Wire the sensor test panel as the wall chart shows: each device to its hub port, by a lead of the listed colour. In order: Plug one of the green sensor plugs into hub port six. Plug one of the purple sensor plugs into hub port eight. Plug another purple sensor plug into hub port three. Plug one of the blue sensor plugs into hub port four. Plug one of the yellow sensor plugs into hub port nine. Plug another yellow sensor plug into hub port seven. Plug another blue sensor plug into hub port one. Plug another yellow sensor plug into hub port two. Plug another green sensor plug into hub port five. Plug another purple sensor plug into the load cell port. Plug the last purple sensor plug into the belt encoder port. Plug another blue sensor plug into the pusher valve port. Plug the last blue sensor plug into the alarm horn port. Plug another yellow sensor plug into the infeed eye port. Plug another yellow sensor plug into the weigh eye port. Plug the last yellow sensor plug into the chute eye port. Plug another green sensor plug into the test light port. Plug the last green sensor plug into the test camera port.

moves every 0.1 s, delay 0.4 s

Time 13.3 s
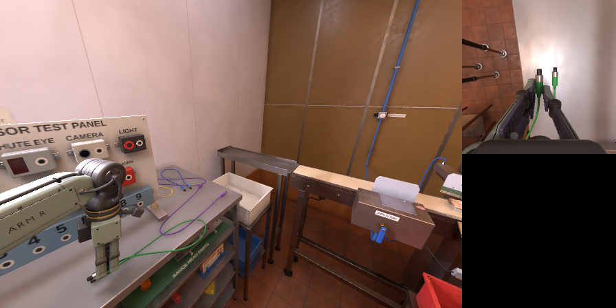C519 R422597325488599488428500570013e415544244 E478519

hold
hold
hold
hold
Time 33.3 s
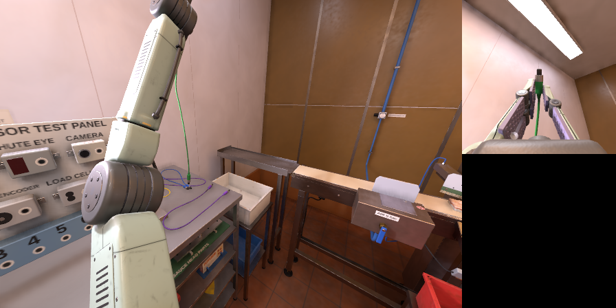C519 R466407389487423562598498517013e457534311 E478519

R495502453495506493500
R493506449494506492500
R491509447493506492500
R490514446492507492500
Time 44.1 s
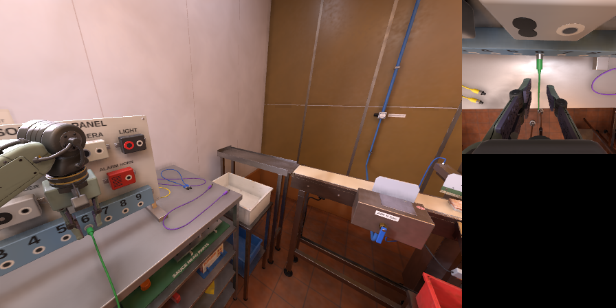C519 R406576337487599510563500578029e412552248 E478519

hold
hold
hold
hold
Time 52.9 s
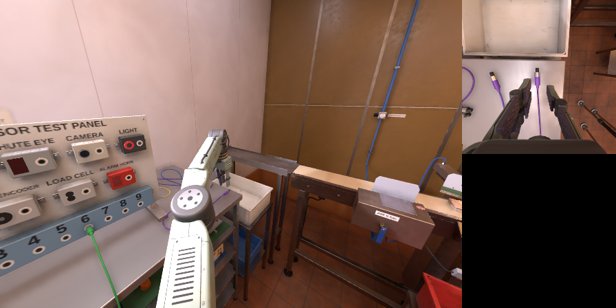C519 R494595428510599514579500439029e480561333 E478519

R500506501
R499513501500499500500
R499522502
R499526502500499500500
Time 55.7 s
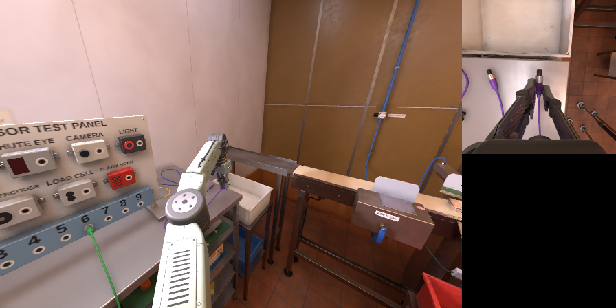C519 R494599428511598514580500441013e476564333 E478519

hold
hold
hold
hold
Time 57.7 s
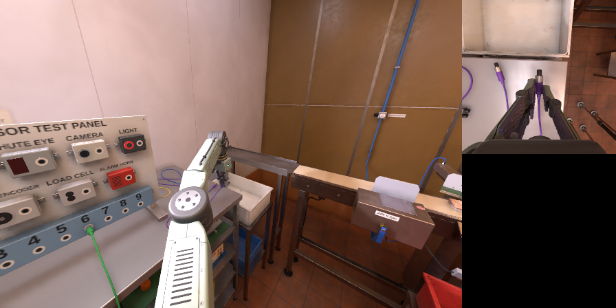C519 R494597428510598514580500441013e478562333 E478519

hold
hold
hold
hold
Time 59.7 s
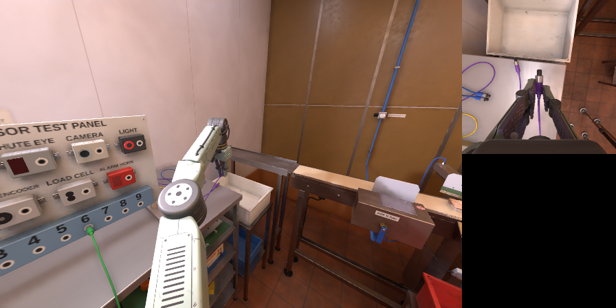C519 R492575427504596527586511449013e473552328 E478519

R487440485516491499500e477493485
R484441483516491499500e478494485
R484442482516492498500e481495487
R483441481517492498500e481493484
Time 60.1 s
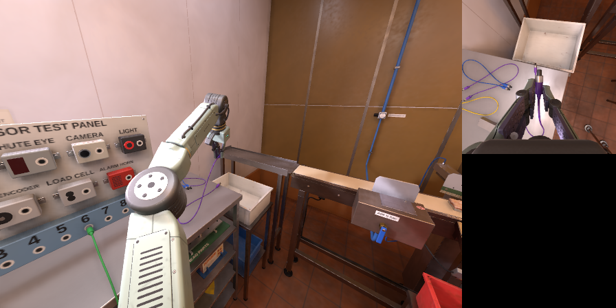C519 R488550422499588547591520464013e463542320 E478519

R484443481517492498500e485496487
R484442480518493497500
R484442480519494497500e486497488
R483441480520494497500e488497489
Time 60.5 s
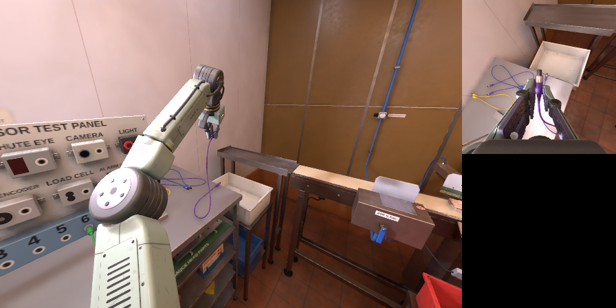C519 R482528416495577564595524479013e457540316 E478519

R484441481520494496500e492499493
R485441483521494496500e494499495
R485442484522495497500e494499495
R488446486521496497500e497502499
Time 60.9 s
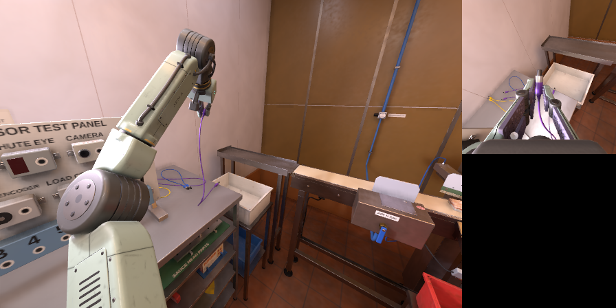C519 R474501406490555583597523496013e449538309 E478519

R490451489520496497500e499502501
R493459493518497498500
R495468495515498499500
R496475497512499499500
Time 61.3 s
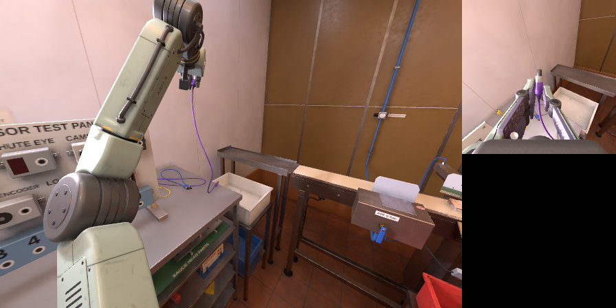C519 R469479400486533593598518508013e447537307 E478519

R498479498510499499500
R498483498509499499500
R499485498508500500500
R498487499507500500500
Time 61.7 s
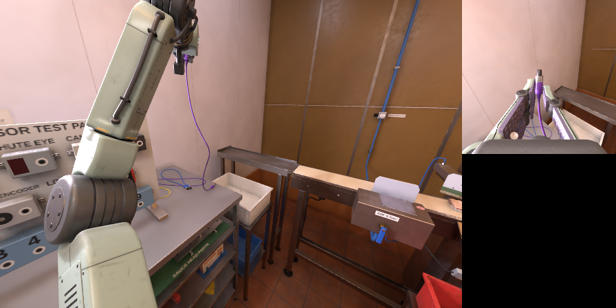C519 R466463396483510598598512515013e447537307 E478519

R499487499506500500500
R500487499506499499500
R500487499507499499500
R499488500507500500500
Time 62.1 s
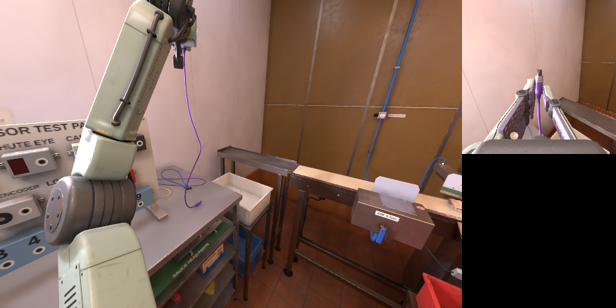C519 R465456395483499598598510517013e447538307 E478519

R499488500507500500500
R499487499506500500500
R500487499506500500500e500499498
R500487500507500500500
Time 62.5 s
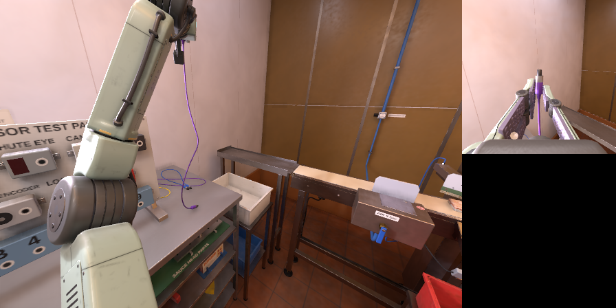C519 R465450395482489598598507519013e447538307 E478519

R500488500507500500500
R500488500507500500500
R500487500507500500500
R500487500507500500500
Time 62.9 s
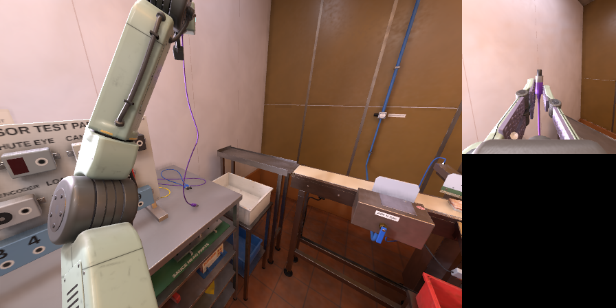C519 R465445395482482597598505519013e447538307 E478519

R501488501506500499500
R501487501507500499500
R502486501507500500500
R501485501507500501500
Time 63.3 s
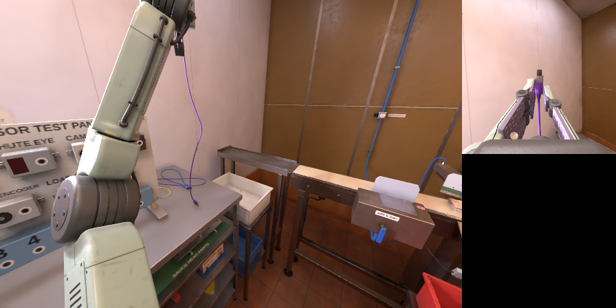C519 R465440395482473594598503520013e448538308 E478519

R501484501507500500500
R501485501506500500500
R501489500
R500494500e507500505
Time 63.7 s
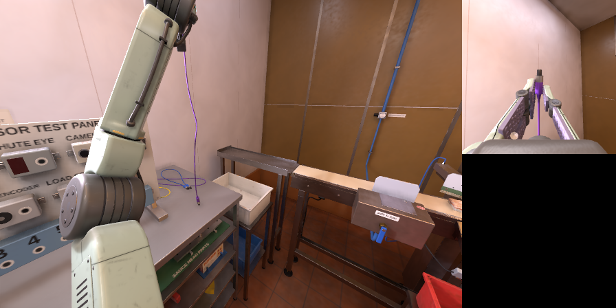C519 R465435395482464592598501520013e449538309 E478519

R500497499501500500500e506503507
R500499501e504503505
hold
hold
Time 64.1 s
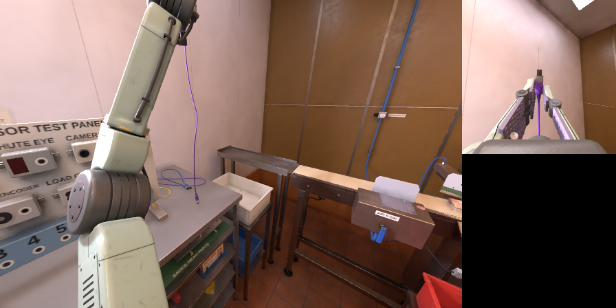C519 R466429396482458589598500520013e452536310 E478519

hold
hold
hold
hold
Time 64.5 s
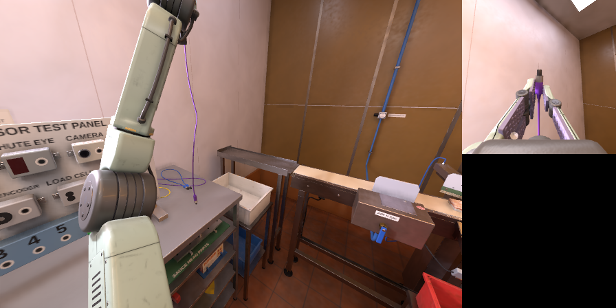C519 R466429396482458589598500520013e454537312 E478519

hold
hold
hold
hold
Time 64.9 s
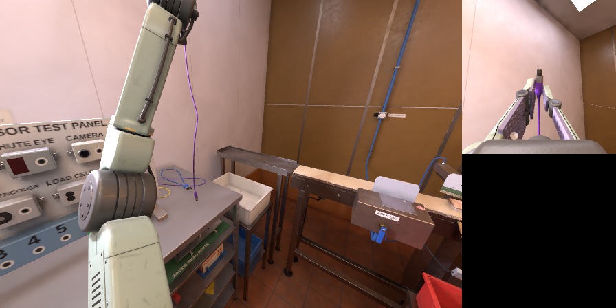C519 R466429396482458589598500520013e454537312 E478519

hold
hold
hold
hold
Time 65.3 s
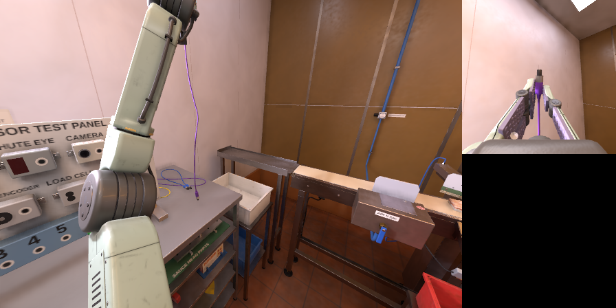C519 R466429396482458589598500520013e454537312 E478519

hold
hold
hold
R500499497
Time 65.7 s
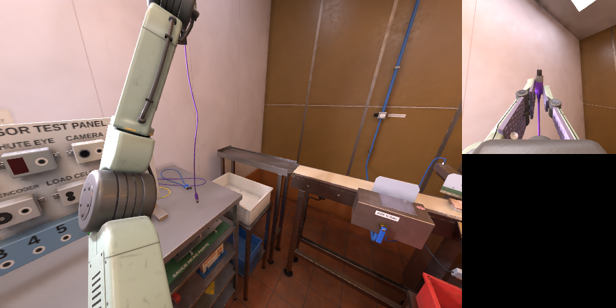C519 R466429396482458589598500520013e454537312 E478519

R500497493
R500495488499501499500
R500493484499502498500
R500491478499502498500
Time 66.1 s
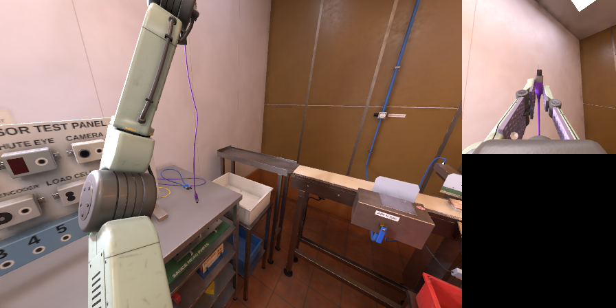C519 R466429396482458589598500520013e454537312 E478519

R500490473499502498500
R500490468498503497500
R499490463498504497500
R498492456498504496500
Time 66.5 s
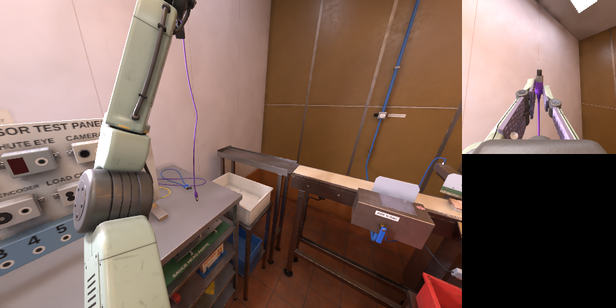C519 R466427390483459589598498518013e453536310 E478519

R498495452498504495500e489492484
R497500447497504494500
R497506445495505494500
R497515444493505494500
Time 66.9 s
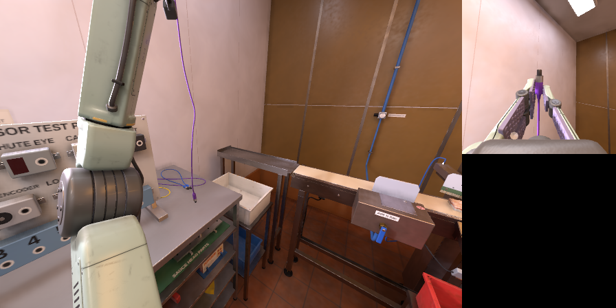C519 R465423377485461591599495514013e451533307 E478519

R497524445492504493500
R496534450489503492500
R497544455486503492500e486502488
R497551464483502492500e480503480
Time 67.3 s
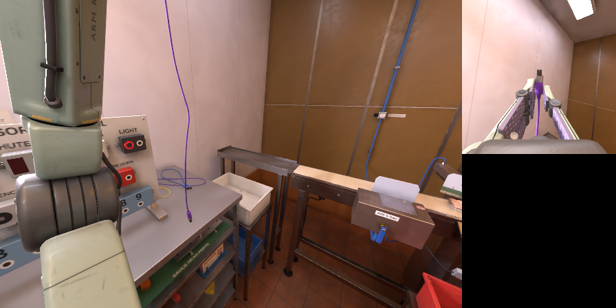C519 R464424354489467594599487508013e446531300 E478519

R496555472481500492500e472503466
R496559479479499492500e468504456
R496562484478499492500e468506451
R496564490477499492500e471508449
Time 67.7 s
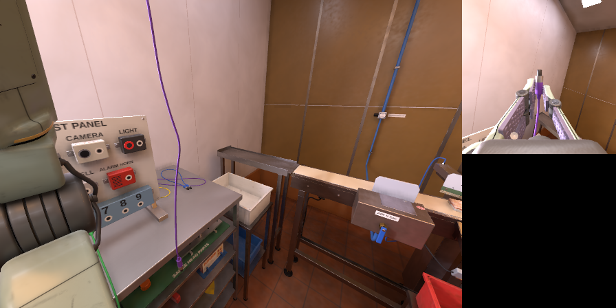C519 R463440334490483598597478506013e440533296 E478519

R495564495476498492500e476507448
R494565499476497493500e481506446
R492566502476497493500e485506445
R491564505477497493500e492503447
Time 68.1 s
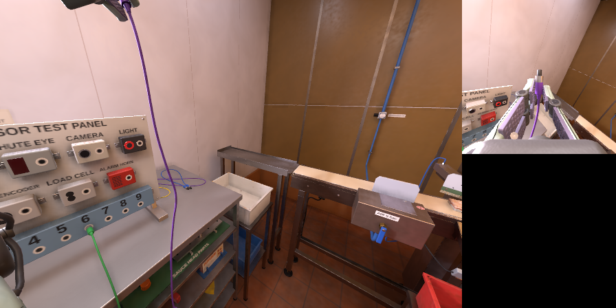C519 R462464325488511599594470515013e428535280 E478519

R490563507477496493500e495504463
R489562509478495493500e498503474
R488562512479494494500e498503484
R486562513479494494500e497505494
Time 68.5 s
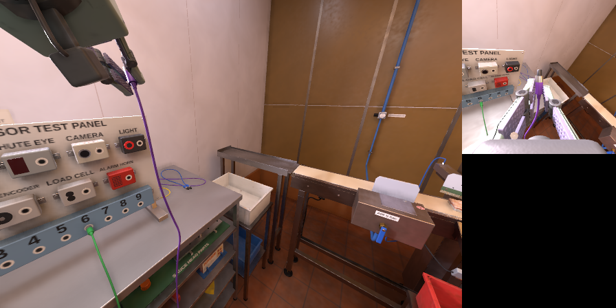C519 R459491325486543589590468530013e419538258 E478519

R485560513480494495500e495509504
R483561515481494495500e494511509
R483558516482493496500e494510511
R482558516483493496500e495510512
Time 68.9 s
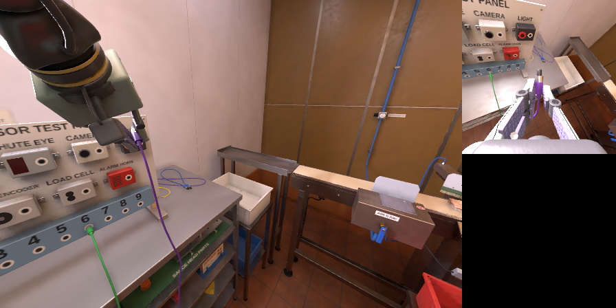C519 R455517329485569571584472546013e418540245 E478519

R480557517483493497500e495511514
R478556518485494497500e495513515
R477553519486494497500e495513516
R475554520487493497500e495515518
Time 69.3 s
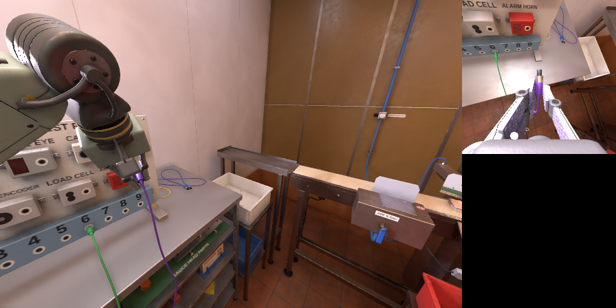C519 R448542335484586548578480560013e415544248 E478519

R473551521488493498500e496515519
R472547521490494498500e496517519
R473541520492495498500e497515517
R478528516496497499500
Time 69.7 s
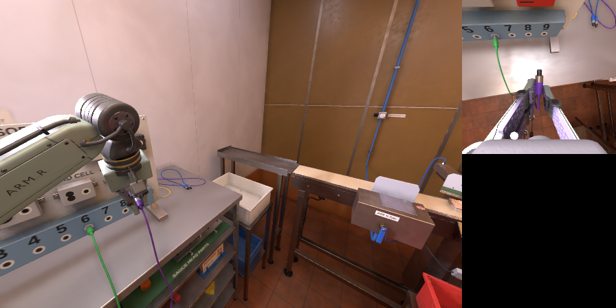C519 R437567344486596524570492571013e413551256 E478519

R484515512498498500500
R490506507
R495503504
R498501502
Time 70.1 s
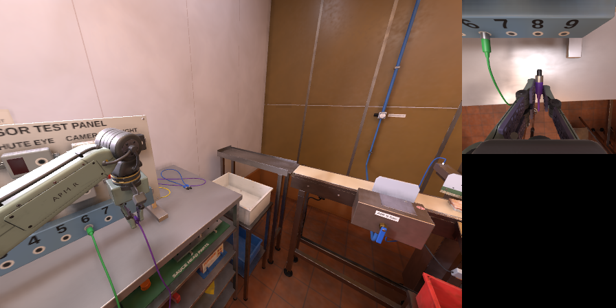C519 R427585352488599511565500576013e411557263 E478519

hold
hold
hold
hold
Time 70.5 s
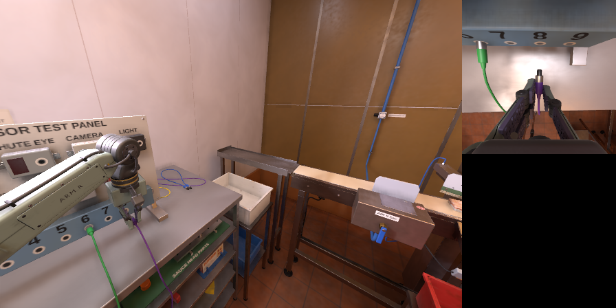C519 R424587354487599510564500577013e411558265 E478519

hold
hold
hold
hold
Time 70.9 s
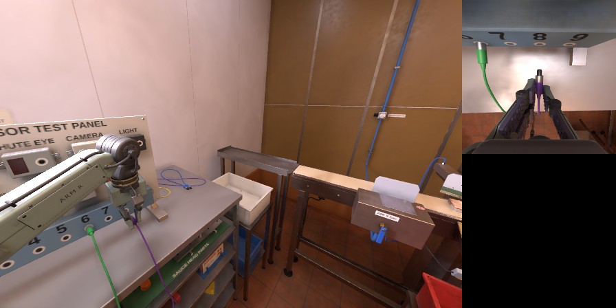C519 R424587354487599511564500577013e411558265 E478519

hold
hold
hold
R497500503
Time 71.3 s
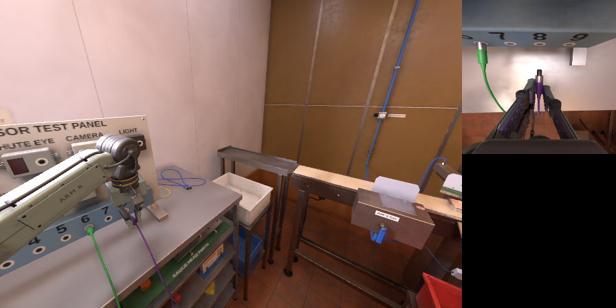C519 R424587354487599511564500577013e411558265 E478519

R493500507
R487500512499499500500
R483500514500498500500
R484500513500499500500
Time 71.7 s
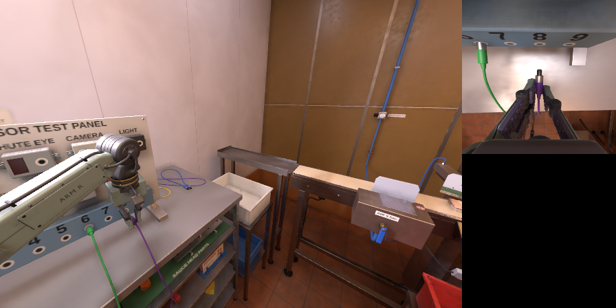C519 R424587354487599511564500577013e411558265 E478519

R488500510
R491500508
R492500507
R492500506e502497504
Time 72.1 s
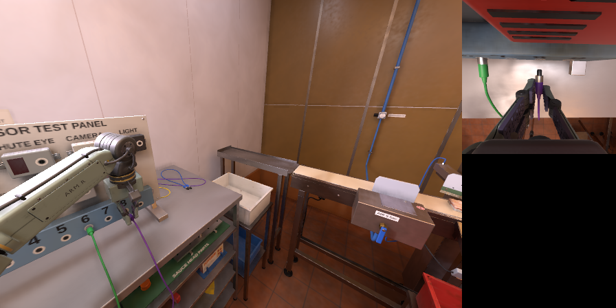C519 R418587359488599510563500578013e412558269 E478519

R492500507
R492500507
R492500507
hold
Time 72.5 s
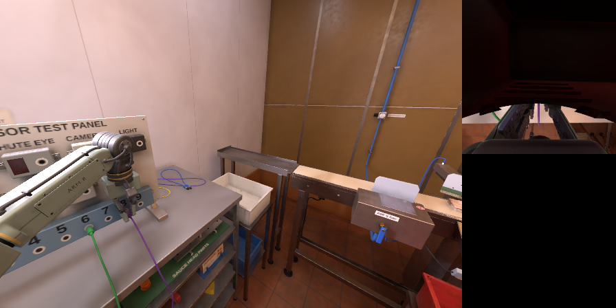C519 R415587362488599509563500578013e413559272 E478519

R496500504
R498500502
R501500499
R502500499
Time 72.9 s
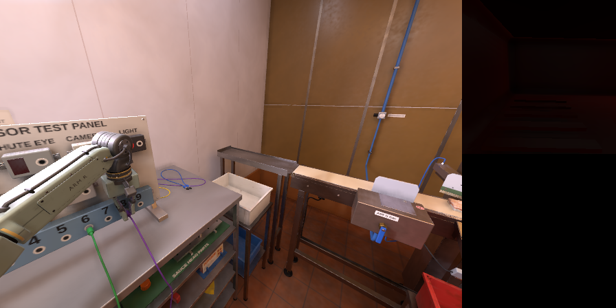C519 R413587363488599509563501577013e413558273 E478519

hold
R501500499
hold
hold
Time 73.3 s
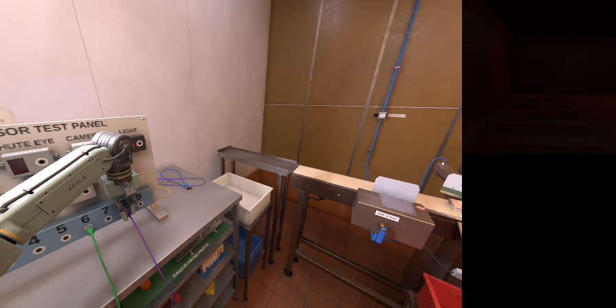C519 R414587362487599510563500578013e413558272 E478519

R501500500
R500500500500500499515
hold
hold
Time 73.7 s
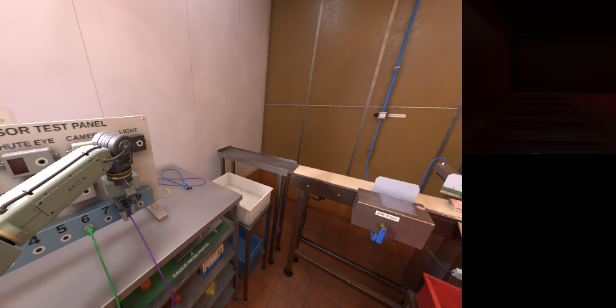C519 R414587362487599510563500578013e413558272 E478519

hold
hold
hold
R501498499
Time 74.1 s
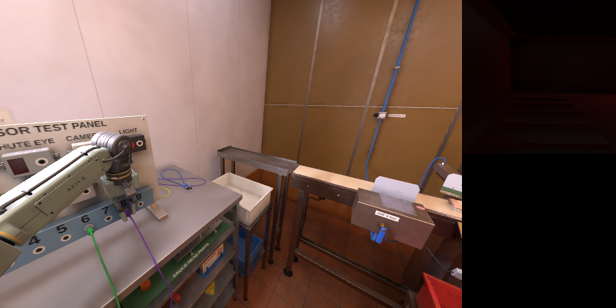C519 R414587363488599510563500578022e413558272 E478519

R505489496
R510479491
R518473485e504483493
R522475482
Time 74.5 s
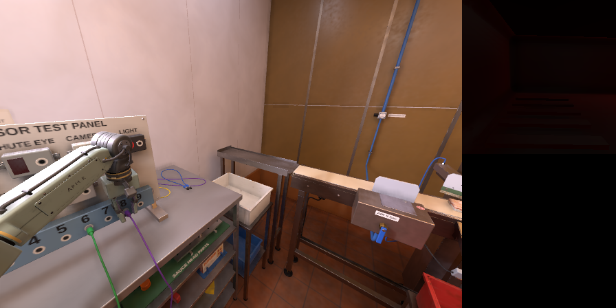C519 R414587363488599510563500578029e413558272 E478519

R516484486
R505494495
R500500500
hold
